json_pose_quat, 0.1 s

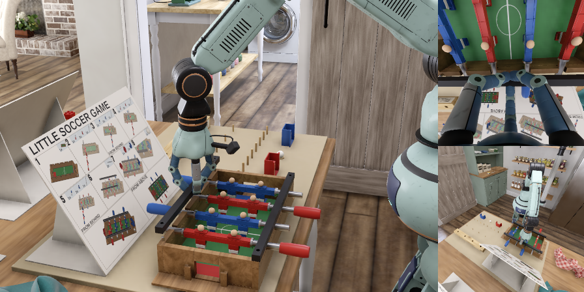R 522 194 123, 3 -5 -100, 59 80 -3, 8, tips 0 -9 143, 6 0 145, -19 9 146. Base. Camera 190 1185 661, 25 -89 -39, -97 -26 -2
{"arm": {"position": [0.522, 0.194, 0.123], "rotation": [0.021, 0.312, 0.950, -0.021], "gripper": 0.008, "thumb": [0.000, -0.009, 0.143], "index": [0.006, 0.000, 0.145], "middle": [-0.019, 0.009, 0.146]}, "base": [0.000, 0.000, 0.000]}

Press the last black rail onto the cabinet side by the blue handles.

{"arm": {"position": [0.523, 0.194, 0.113], "rotation": [0.023, 0.312, 0.950, -0.024], "gripper": 0.016, "thumb": [0.000, 0.005, 0.135], "index": [-0.026, -0.007, 0.120], "middle": [0.016, -0.007, 0.121]}}
